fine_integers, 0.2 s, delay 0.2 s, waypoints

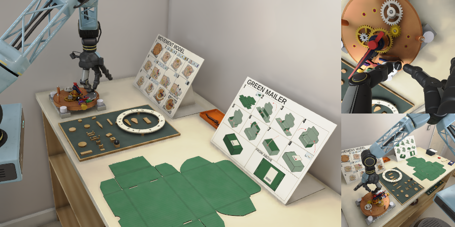R 458 568 87, 0 0 -100, 64 76 0, 22, tips 0 -23 176, 30 120 161, 0 22 178, -30 118 163. Base. Camera 290 -1028 804, 29 83 -47, 95 -31 5
45778,56802,8666,-10766,-29500,9,2180,0,-2330,17572,3034,12025,16080,0,2180,17810,-3034,11762,16318,0,0,0

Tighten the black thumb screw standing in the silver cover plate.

45840,56840,8445,-6403,-30720,29,77,0,-1706,17484,3034,12346,15803,0,1163,17637,-3034,12520,15696,29,15,5
